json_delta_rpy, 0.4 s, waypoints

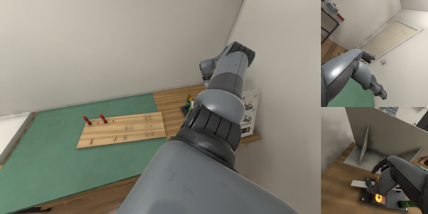R 102 -747 959, -18 -21 -96, -61 79 -6, 22, tips 16 20 124, 26 73 125, 6 44 75, -13 40 67. L 485 278 1347, 74 -67 -2, -66 -74 11, 96, tips 17 13 122, 29 -106 123, 6 -107 125, -18 -107 121. Base. Head -57 48. Camera 93 -65 1478, 37 -56 -74, -83 -55 0

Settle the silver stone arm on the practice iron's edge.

{"right": {"position": {"x": -0.1, "y": -1.6, "z": -10.0}, "rotation": {"roll": 0.0, "pitch": 0.1, "yaw": 0.0}, "grip": 0.24, "thumb": {"thumb_x": 0.0, "thumb_y": 0.1, "thumb_z": 0.0}, "index": {"index_x": 0.1, "index_y": 0.1, "index_z": 0.0}, "middle": {"middle_x": 0.0, "middle_y": 0.0, "middle_z": 0.1}, "ring": {"ring_x": 0.0, "ring_y": 0.0, "ring_z": 0.1}}, "left": {"position": {"x": 0.5, "y": -1.1, "z": 0.0}}, "head": {"pan": 0.1, "tilt": 0.0}}
